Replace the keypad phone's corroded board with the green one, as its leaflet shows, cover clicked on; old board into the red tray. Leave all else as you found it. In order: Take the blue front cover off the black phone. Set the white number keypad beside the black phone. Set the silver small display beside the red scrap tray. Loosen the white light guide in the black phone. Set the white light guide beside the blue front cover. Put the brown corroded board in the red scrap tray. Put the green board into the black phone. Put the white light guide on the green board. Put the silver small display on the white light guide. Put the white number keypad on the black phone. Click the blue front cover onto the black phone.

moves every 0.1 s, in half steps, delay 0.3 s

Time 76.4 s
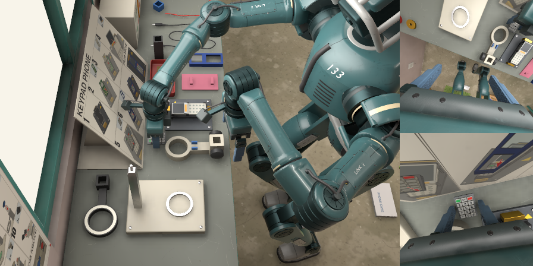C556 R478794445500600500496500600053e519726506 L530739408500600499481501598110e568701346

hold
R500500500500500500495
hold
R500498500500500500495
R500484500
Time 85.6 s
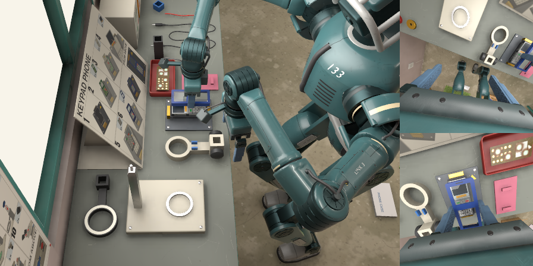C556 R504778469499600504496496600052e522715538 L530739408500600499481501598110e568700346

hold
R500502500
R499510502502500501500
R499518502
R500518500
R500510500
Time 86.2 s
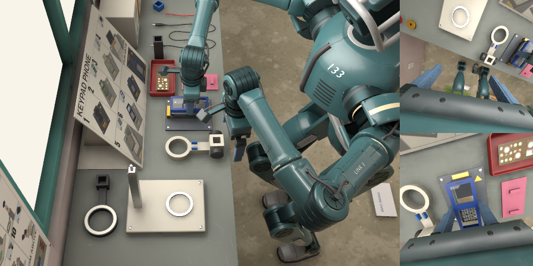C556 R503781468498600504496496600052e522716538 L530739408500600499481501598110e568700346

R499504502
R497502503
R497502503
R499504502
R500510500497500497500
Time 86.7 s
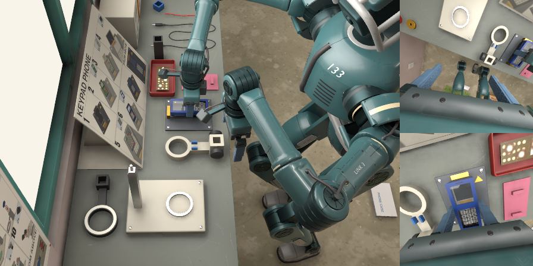C556 R503784468498600505496495600052e522717538 L530739408500600499481501598110e568700346

R500516500494500495500
hold
hold
hold
R500508500
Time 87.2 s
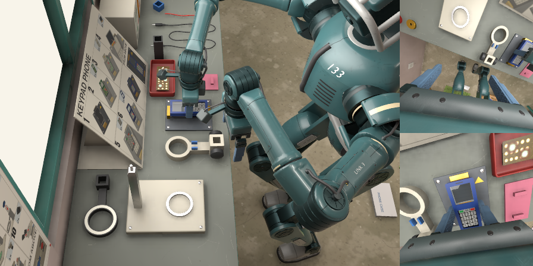C556 R503787468500600502496498600052e522719539 L530739408500600499481501598110e568700346

R500516500
R500522500
R500528500500500500500
R500528500
hold
R500518500
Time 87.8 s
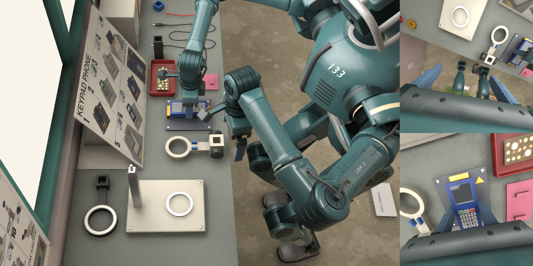C556 R503787468500600501496499600053e523720539 L530738408500600499481501598110e568700346

R500508500
R500500500
R500494500
hold
R500492500
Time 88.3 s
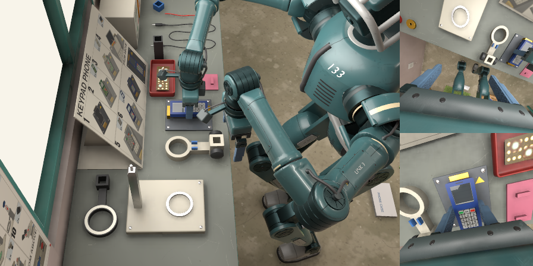C556 R503787468499600501496499600052e523720539 L530739408500600499481501598110e568701346

hold
hold
R500492500501500498518
hold
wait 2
R500494500500500500515
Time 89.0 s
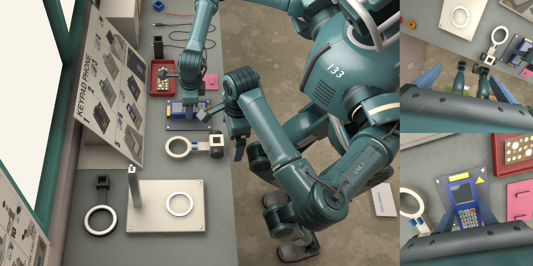C556 R503786468500600500496500600062e523719539 L530738408500600499481501598110e568700346

R502476501
R506454501e501470503 Le500500500
R515434500
R528426502
R543428502
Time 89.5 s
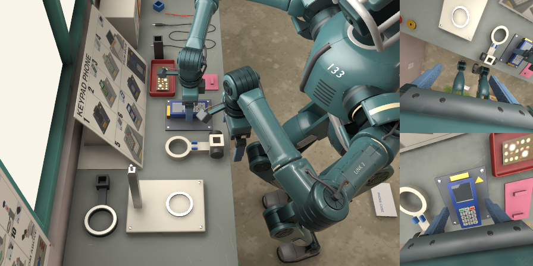C556 R503782468500600501496499600085e523716540 L530739408500600499481501598110e568700346

R546440501
R539456501
R524474500
hold
R502498501
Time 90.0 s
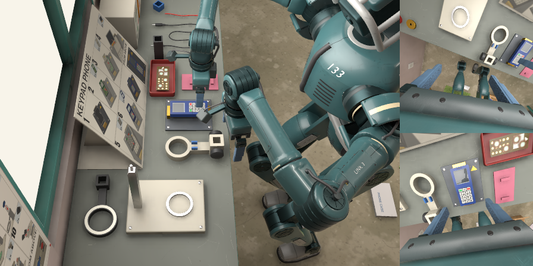C556 R512765469500600501496499600085e524708543 L530739408500600499481501598110e568700346

hold
hold
hold
hold
hold
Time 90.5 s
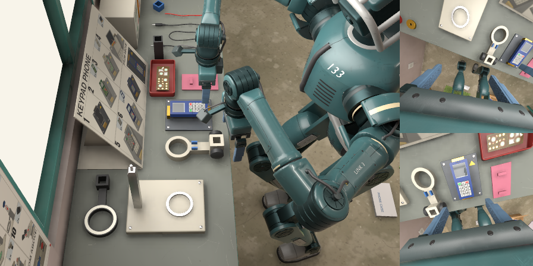C556 R514762469500600501496499600085e525707543 L530739408500600499481501598110e568700346

hold
hold
hold
hold
hold
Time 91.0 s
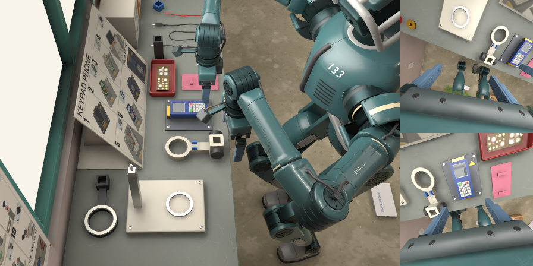C556 R514762469500600501496499600085e525707543 L530739408500600499481501598110e568700346

done
